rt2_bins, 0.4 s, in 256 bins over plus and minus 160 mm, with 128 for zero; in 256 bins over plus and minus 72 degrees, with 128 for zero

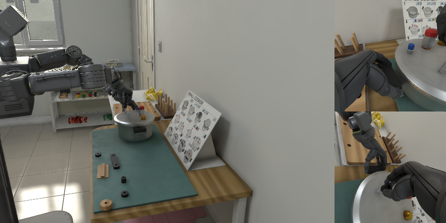R 561 -18 179, 1 1 -100, 86 51 1, 12, tips 12 28 104, 20 51 105, 5 54 105, -9 35 47, -18 35 43. L 615 59 91, -10 -64 -77, -99 16 0, 60, tips 13 -3 105, 17 -76 105, 3 -76 105, -11 -76 102, -23 -77 91. Base. Camera 184 -1386 624, 40 86 -33, 91 -42 0

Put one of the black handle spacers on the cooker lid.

0 128 127 120 128 128 128 255 128 128 128 128 128 128 128 128 128 128 128 128 128 128 128 128 128 128 128 128 128 111 128 128 128 128 128 128 128 128 128 128 128 128 128 128 128 128 128 128
